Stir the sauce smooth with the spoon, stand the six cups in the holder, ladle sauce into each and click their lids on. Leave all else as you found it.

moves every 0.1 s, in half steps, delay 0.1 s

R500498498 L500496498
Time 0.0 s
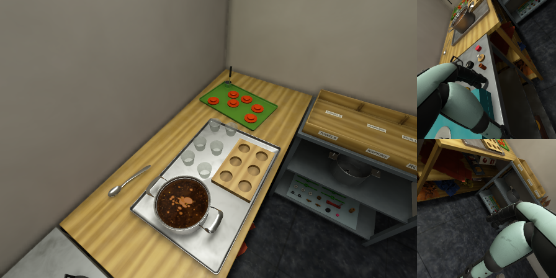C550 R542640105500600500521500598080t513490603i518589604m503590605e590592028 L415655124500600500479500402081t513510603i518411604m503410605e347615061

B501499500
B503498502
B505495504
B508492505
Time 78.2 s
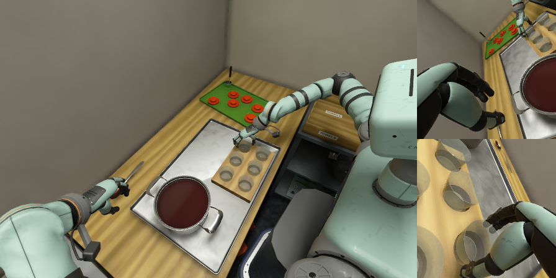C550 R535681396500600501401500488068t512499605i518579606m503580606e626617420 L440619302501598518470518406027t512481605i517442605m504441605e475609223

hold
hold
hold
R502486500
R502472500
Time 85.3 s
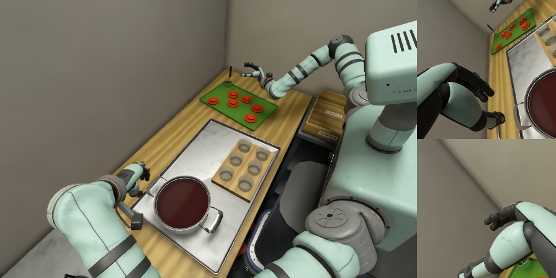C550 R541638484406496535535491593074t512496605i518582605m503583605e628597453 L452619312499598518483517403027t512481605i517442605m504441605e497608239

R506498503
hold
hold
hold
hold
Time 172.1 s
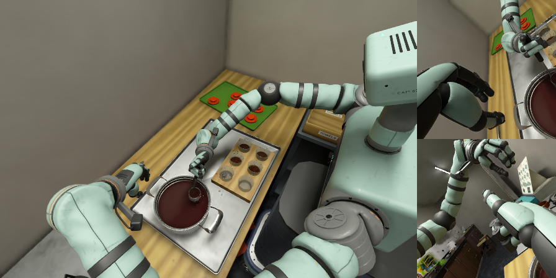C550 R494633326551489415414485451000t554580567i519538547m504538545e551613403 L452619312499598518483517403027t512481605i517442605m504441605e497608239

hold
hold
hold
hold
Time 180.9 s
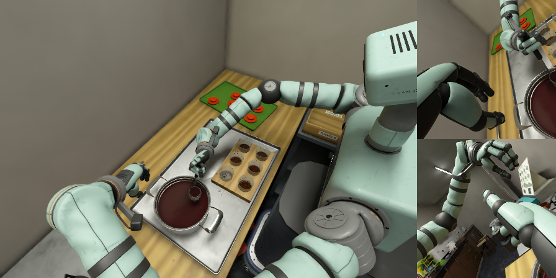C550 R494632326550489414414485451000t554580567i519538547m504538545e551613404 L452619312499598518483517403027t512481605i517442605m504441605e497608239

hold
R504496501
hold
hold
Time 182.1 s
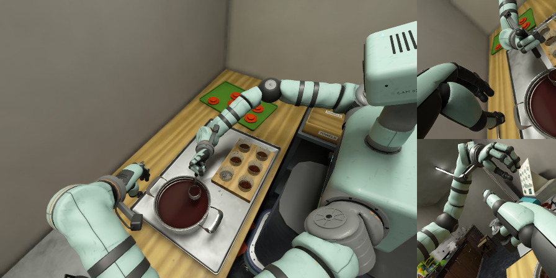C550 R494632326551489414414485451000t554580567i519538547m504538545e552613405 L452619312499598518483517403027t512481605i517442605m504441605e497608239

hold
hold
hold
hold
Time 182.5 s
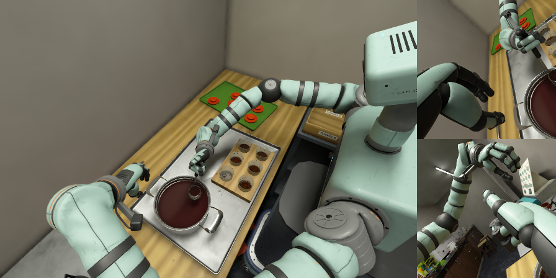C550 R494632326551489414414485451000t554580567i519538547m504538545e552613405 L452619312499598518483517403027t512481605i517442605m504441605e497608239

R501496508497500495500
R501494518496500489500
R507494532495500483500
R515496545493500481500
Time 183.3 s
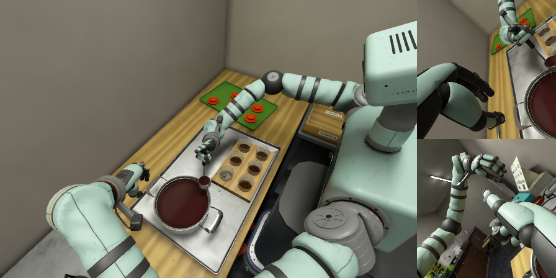C550 R501632341547478414412494453000t554580567i519538547m504538545e560611421 L452619312499598518483517403027t512481605i517442605m504441605e497608239

R553520560500500500500
R549524557500500502500e532504540
R548524553501500504500
R548522542503500509500
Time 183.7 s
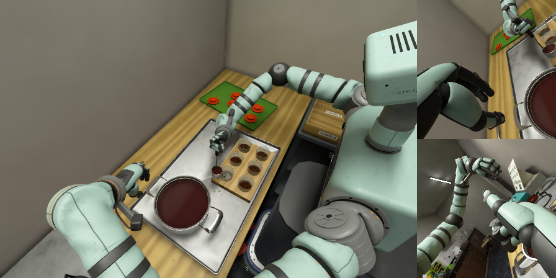C550 R512637354546478414411494454000t554580567i519538547m504538545e568611431 L452619312499598518483517403027t512481605i517442605m504441605e497608239

R545518520507498519500
R542514501511498530500
R540514490512500537500
R538516488512500537500
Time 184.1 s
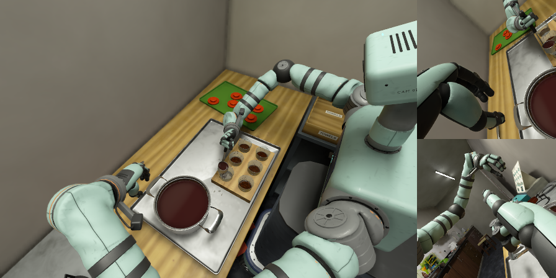C550 R521642357548491413413482454000t554580567i519538547m504538544e573612436 L452619312499598518483517403027t512481605i517442605m504441605e497608239

R536518490512498535500
R537520488512498535500
R535520488512500535500
R532522489512500535500
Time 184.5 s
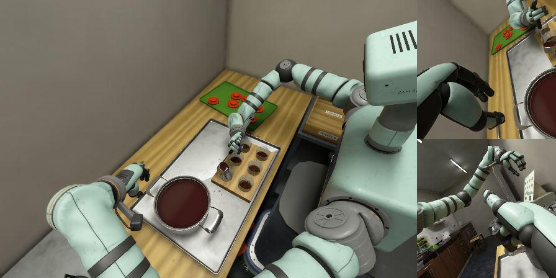C550 R529648354548513413420465451000t554580567i519538547m504538544e576614439 L452619312499598518483517403027t512481605i517442605m504441605e497608239

R532524491514500537500
R532524491514500537500
R530526491512500535500
R526528492512498535500
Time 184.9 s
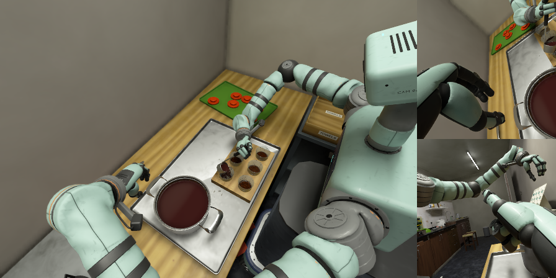C550 R535654352541534415432450447000t554580567i519538547m504538545e580616441 L452619312499598518483517403027t512481605i517442605m504441605e497608239

R523528494512498535500
R523530494512500535500
R521532493512500535500
R519532495512500535500
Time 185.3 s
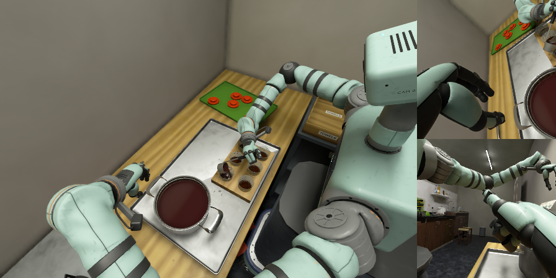C550 R539662350530551420447439441000t554580567i519538547m504538545e582619442 L452619312499598518483517403027t512481605i517442605m504441605e497608239

R517534497512500537500
R513534496512500537500
R511534498512500535500
R508534499513500533500
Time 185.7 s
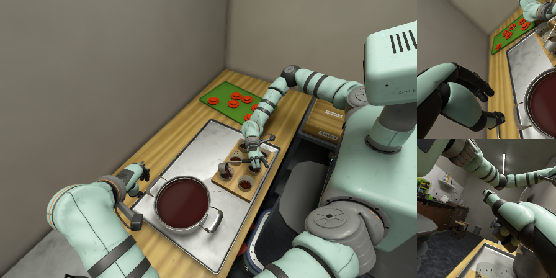C550 R542671349514564425464433435000t554580567i519538547m504538545e585624443 L452619312499598518483517403027t512481605i517442605m504441605e497608239

R506526499510500524500
R504516499507500517500
R502506500
hold
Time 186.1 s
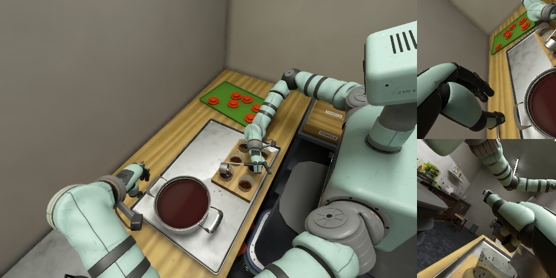C550 R542677349503571429475432431000t554580567i519538547m504538545e587627443 L452619312499598518483517403027t512481605i517442605m504441605e497608239

hold
hold
hold
hold
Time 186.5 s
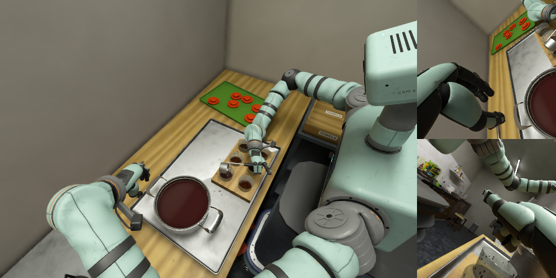C550 R542677349503571430475432431000t554580567i519538547m504538545e586627443 L452619312499598518483517403027t512481605i517442605m504441605e497608239

hold
hold
hold
hold
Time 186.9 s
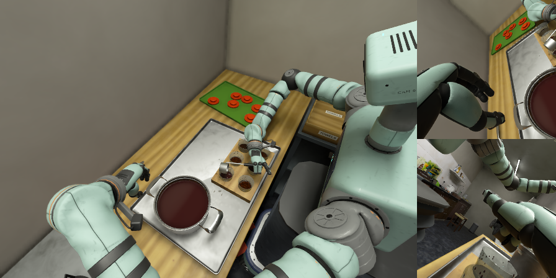C550 R542677349503571430475432431000t554580567i519538547m504538545e586627443 L452619312499598518483517403027t512481605i517442605m504441605e497608239

hold
hold
hold
hold
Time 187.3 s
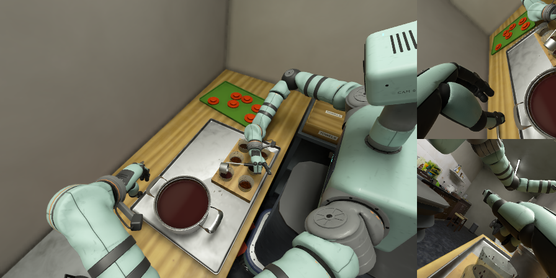C550 R542677349503571430475432431000t554580567i519538547m504538545e586627443 L452619312499598518483517403027t512481605i517442605m504441605e497608239

hold
hold
hold
hold
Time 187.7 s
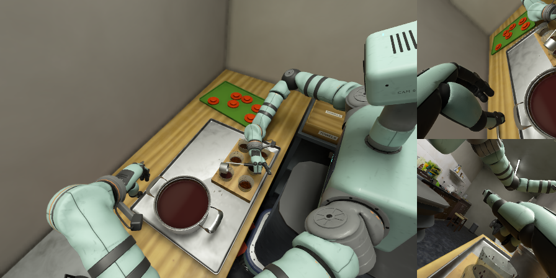C550 R542677349503571430475432431000t554580567i519538547m504538545e586627443 L452619312499598518483517403027t512481605i517442605m504441605e497608239

hold
hold
hold
hold
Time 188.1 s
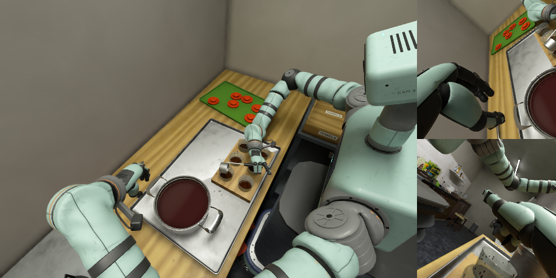C550 R542677349503571430475432431000t554580567i519538547m504538545e586627443 L452619312499598518483517403027t512481605i517442605m504441605e497608239

hold
hold
hold
hold
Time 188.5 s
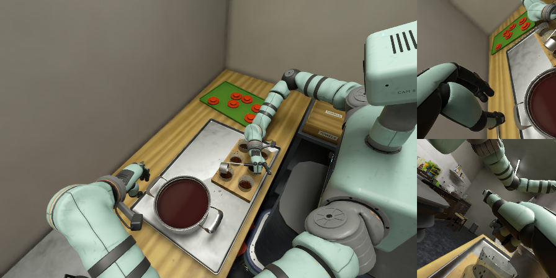C550 R542677349503571430475432431000t554580567i519538547m504538545e586627443 L452619312499598518483517403027t512481605i517442605m504441605e497608239

R504482501497500493500
R502466500495500483500
R500454502492500474500
R497444504487502469500e488464500
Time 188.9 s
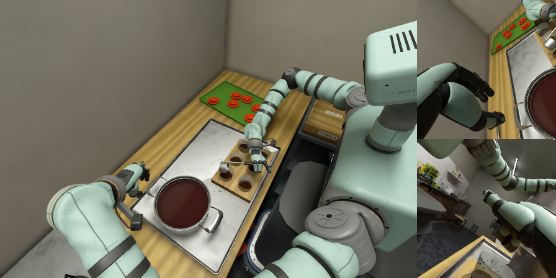C550 R542672349510568428469433433000t554580567i519538547m504538545e585623444 L452619312499598518483517403027t512481605i517442605m504441605e497608239

R495442507485506469500e497470504
R493446515484510473500
R497458528480518487500
R500474536480524499500
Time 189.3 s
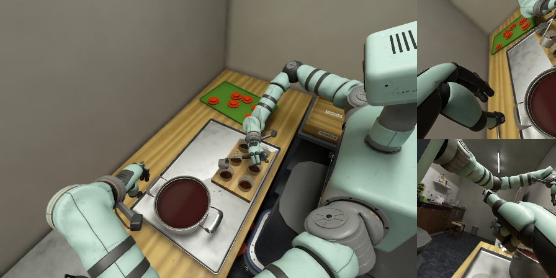C550 R540660352518556419451434443000t554580567i519538547m504538545e589619446 L452619312499598518483517403027t512481605i517442605m504441605e497608239

R501480541479528505500
R499480540479530505500
R497480542481532505500
R495478544481532505500
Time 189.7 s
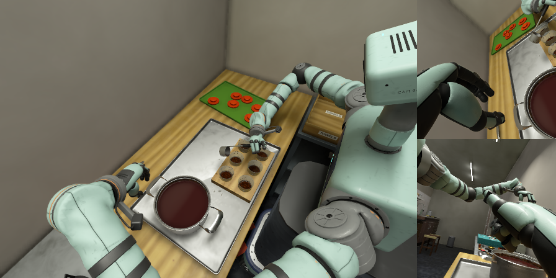C550 R539656360498543410442426465000t554580567i519538547m504538545e604626451 L452619312499598518483517403027t512481605i517442605m504441605e497608239

R492478545479530507500
R492476547479530507500
R490474547481530505500
R490474549481530505500
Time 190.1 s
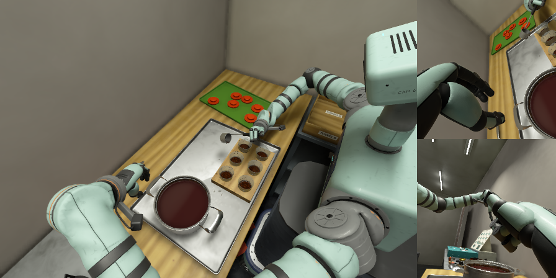C550 R536650372472528408440420494000t554580567i519538547m504538545e617632451 L452619312499598518483517403027t512481605i517442605m504441605e497608239

R486476548479532505500
R484476550479532505500
R482478550481530505500
R478480549481530507500
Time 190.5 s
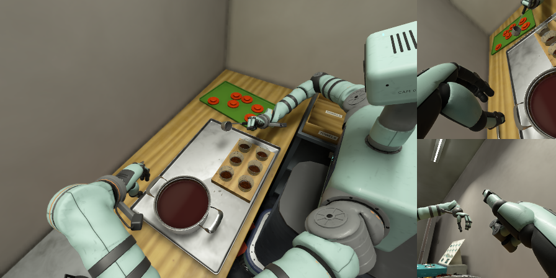C550 R532645382453514413444419517000t554580567i519538547m504538545e626638450 L452619312499598518483517403027t512481605i517442605m504441605e497608239

R476482549481532507500e514534486
R473482550481532505500
R473482552479532505500
R473482554479532505500
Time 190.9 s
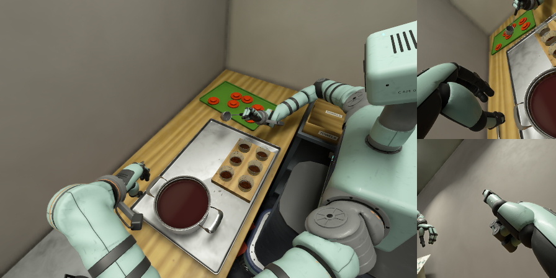C550 R526641394434500425453421541000t554580567i519538547m504537544e629646447 L452619312499598518483517403027t512481605i517442605m504441605e497608239

R472480556481532505500
R472480558481532505500
R472480560479530505500
R473480564479530507500
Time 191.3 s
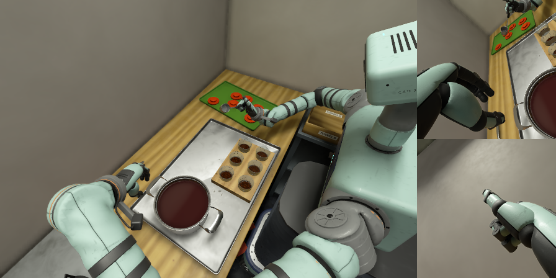C550 R519637408418488443468428562000t554580567i519538547m504537544e628653442 L452619312499598518483517403027t512481605i517442605m504441605e497608239

R473480566481532507500
R473480566481532505500e475526482
R474480569481532505500
R476480571481532505500
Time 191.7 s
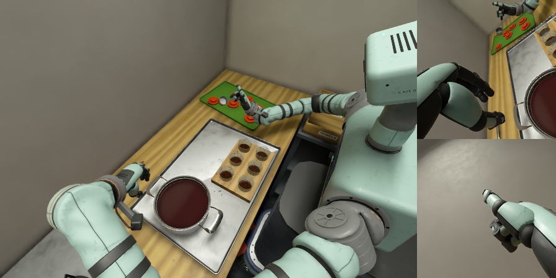C550 R512633424409477466487437577000t554580567i519538547m504537544e624659438 L452619312499598518483517403027t512481605i517442605m504441605e497608239

R476480573479532505500
R477480575479532505500
R479482578481532505500
R479482580481532505500
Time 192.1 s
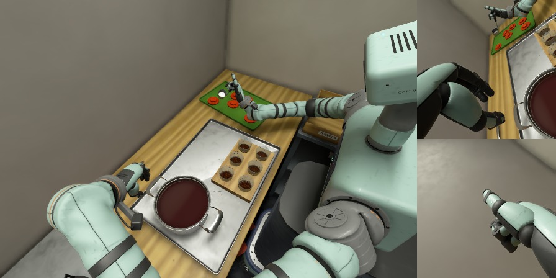C550 R507630442405471493508450586000t554580567i519538547m504537544e617663435 L452619312499598518483517403027t512481605i517442605m504441605e497608239

R481480580481532505500
R482482582481530505500
R482484582479530505500e444488493
R484482583479532505500
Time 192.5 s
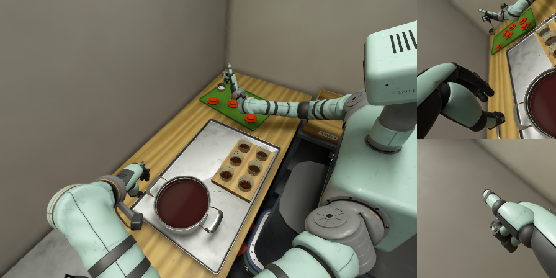C550 R503627462407468519530463588000t554580567i519538547m504537544e606662433 L452619312499598518483517403027t512481605i517442605m504441605e497608239

R488484585481532505500
R489486587481532505500
R489486587479532505500
R491486588479532505500
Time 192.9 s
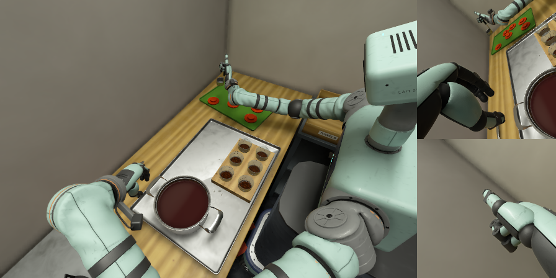C550 R501625482416470545552478583000t554580567i519538547m504537544e593657431 L452619312499598518483517403027t512481605i517442605m504441605e497608239

R495486588481530505500
R496488586481530503500
R499488569483524503500
R498490546489516502500
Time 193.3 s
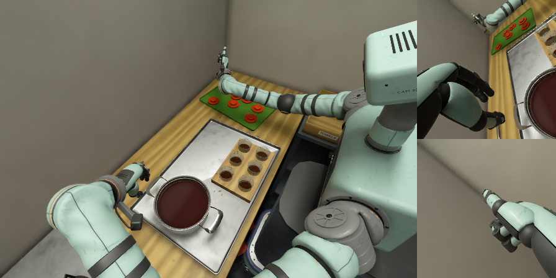C550 R500624503429476566570491571000t554580567i519538547m504537544e580646430 L452619312499598518483517403027t512481605i517442605m504441605e497608239

R500490522494510501500
hold
hold
hold
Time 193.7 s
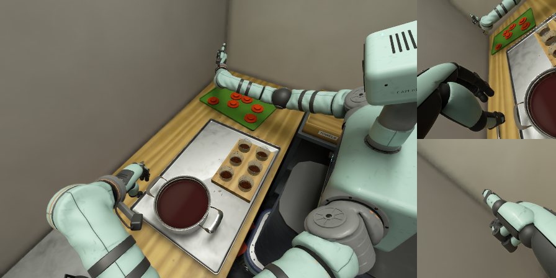C550 R500624507434478571574494567000t554580567i519538547m504537544e576642429 L452619312499598518483517403027t512481605i517442605m504441605e497608239

hold
hold
hold
hold
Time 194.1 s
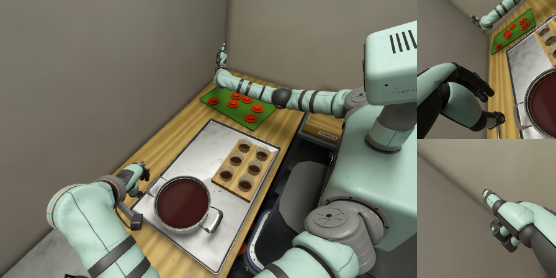C550 R499624507434478571574494567000t554580567i519538547m504537544e576642429 L452619312499598518483517403027t512481605i517442605m504441605e497608239

B500495500
B499483500
B497468500
R512502510 B496457500
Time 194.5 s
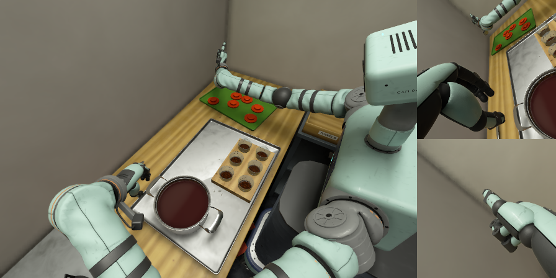C550 R501623510433478571574494567000t554580567i519538547m504537544e581642435 L453620314499598518483518403027t512481605i517442605m504441605e501608245

B496454500
B497460500
B498474500
hold
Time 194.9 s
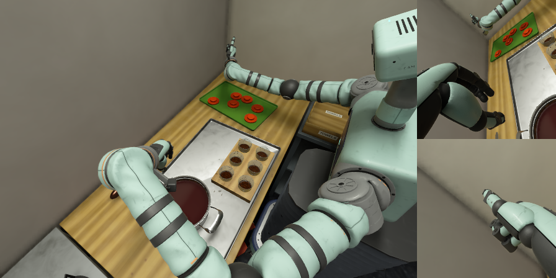C550 R515624528434478572574495567000t554580567i519538547m504537544e591642449 L467618333498599517483516403027t512481605i517442605m504441605e511608258

hold
hold
hold
hold
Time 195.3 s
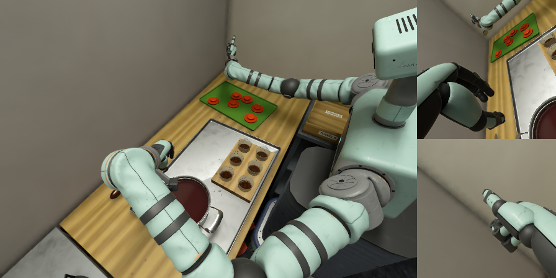C550 R513623525433478571574494567000t554580567i519538547m504537544e591642449 L465620330499598518483518403027t512481605i517442605m504441605e511608258

hold
hold
hold
hold
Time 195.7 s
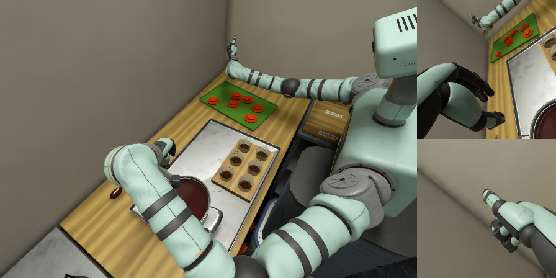C550 R514624527434478571574495567000t554580567i519538547m504537544e591642449 L466619332499598518483517403027t512481605i517442605m504441605e511608258

hold
R504500501 L504500501
R504516503e486528486 L504514503e492524509
R502536500e480566476 L502532502e486546510
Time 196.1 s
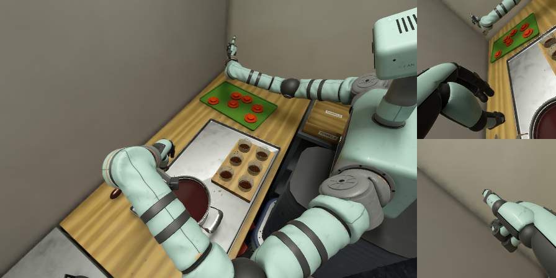C550 R514624526434478571574494567000t554580567i519538547m504537544e590644447 L466620331499598518483517403027t512481605i517442605m504441605e511610258

R500548500498500498500e479584478 L498544502498500498500e487558508
R500540500e479580480 L500540502e487552504
R506526499e477570480 L504528499e492544501
R511504498504500503500e479542480 L509508495502500502500e496526499
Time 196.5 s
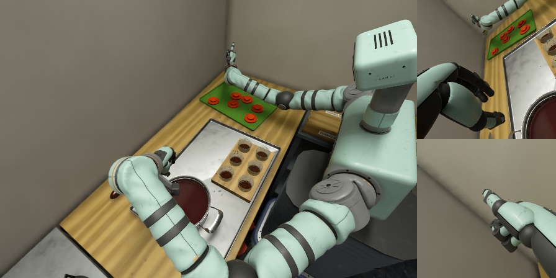C550 R513635527433480571574494568000t554580567i519538547m504537544e586663442 L465630332500599517483517403027t512481605i517442605m504441605e509621258

R511488496e484510485 L511492496e498510502
Re491492494
R504498499500502502500
hold
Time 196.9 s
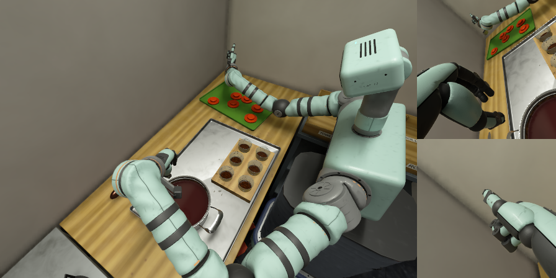C550 R514634526433478571574494567000t554580567i519538547m504537544e584665440 L466630331499598518483517403027t512481605i517442605m504441605e509622257

hold
R504508503
R506520501
R506540501
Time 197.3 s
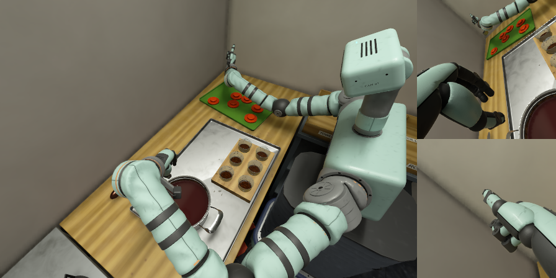C550 R514636526434478572574494567000t554580567i519538547m504537544e584665440 L466630331499598518483517403027t512481605i517442605m504441605e509622257

R504556503
R503566505
R504568503
R504552501
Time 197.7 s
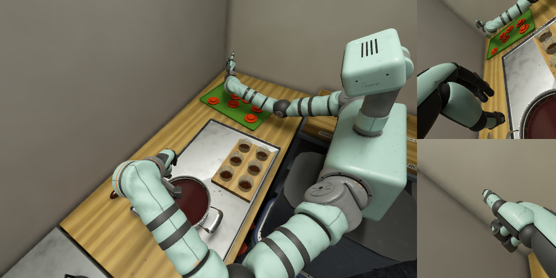C550 R514649527434478572574494567000t554580567i519538547m504537544e586666441 L466630331499598518483517403027t512481605i517442605m504441605e509622257

R504534501
R504522499
R504514499i500501498m500501498
R504506499i500499508m500498508
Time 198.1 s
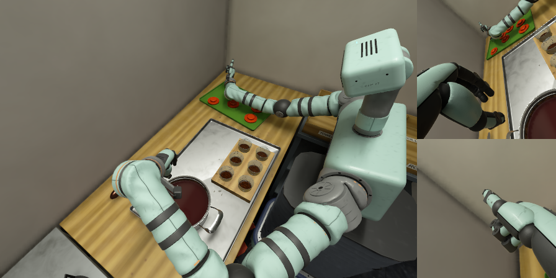C550 R514657527434478572574494567000t555580567i519538547m504537544e586666441 L466630331499598518483517403027t512481605i517442605m504441605e509622257

R504506501i499507527m500504530
Ri500525539m500527546 L501498504
Ri499534532m500531538
R504496499500498500500i501526516m500527520
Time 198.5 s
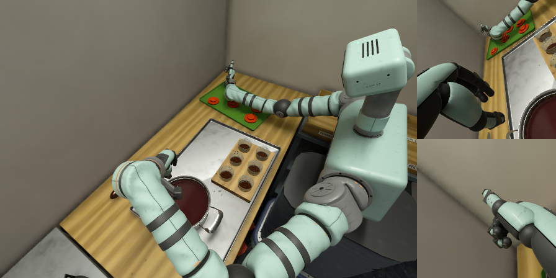C550 R514658527434478572574494567000t555580567i518549580m504546582e586666441 L466630331499598518483517403027t512481605i517442605m504441605e509622258

R505494497t499501500m500513506
Rm500508502
hold
Rm500504500
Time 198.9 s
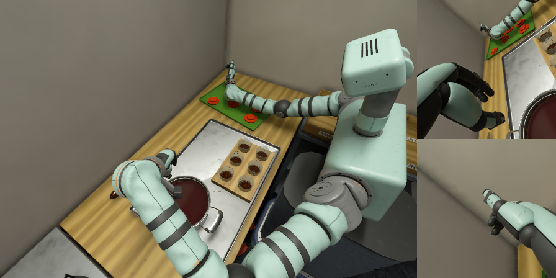C550 R514658527433478571574494568000t554580567i520568588m504568593e586666441 L466630331499598518483517403027t512481605i517442605m504441605e509622258

R504496501
hold
R504496499
hold
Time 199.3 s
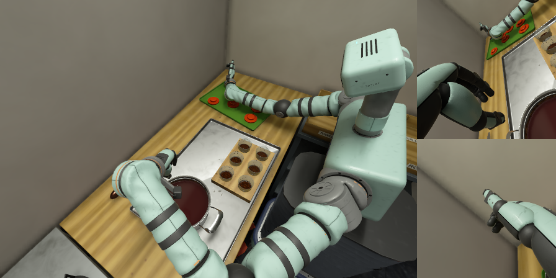C550 R514658527433478571574494567000t554580567i520568588m504571593e586666441 L466630331499598518483517403027t512481605i517442605m504441605e509622258

hold
hold
hold
hold
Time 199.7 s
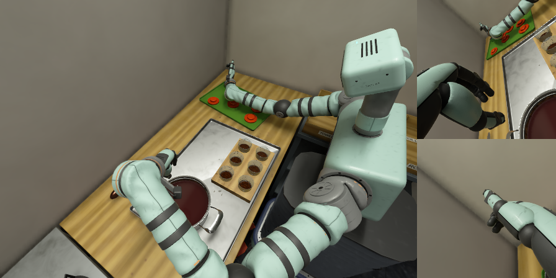C550 R514658527433478571574494567000t554581567i520568588m504571593e586666441 L466630331499598518483517403027t512481605i517442605m504441605e509622258

hold
hold
R506496501
hold
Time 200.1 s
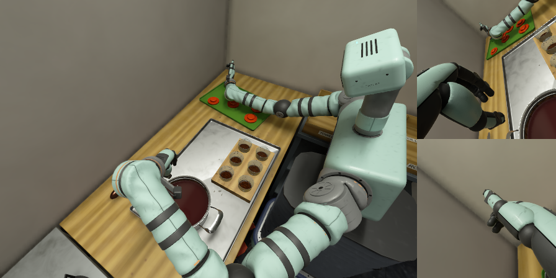C550 R514658527433478571574494568000t554581567i520568588m504571593e586666441 L466630331499598518483517403027t512481605i517442605m504441605e509622258

hold
hold
R505496497
R505496493
